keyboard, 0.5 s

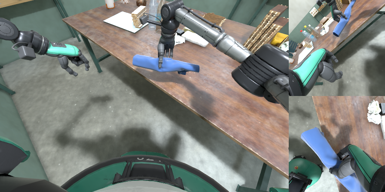R 80 372 437, -5 82 -57, 7 57 82, 28, tips 20 18 125, 19 63 127, 4 58 127, -13 55 122, -28 52 109. L -277 332 352, 0 100 -1, -76 0 -65, 20, tips 15 -22 124, 16 -72 125, 6 -43 74, -10 -41 66, -21 -39 60. Base. Head 4 52. Camera 526, 0 83 55, 100 1 0

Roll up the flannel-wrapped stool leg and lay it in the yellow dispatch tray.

R> x15 L> x1 B 1 26 1.9
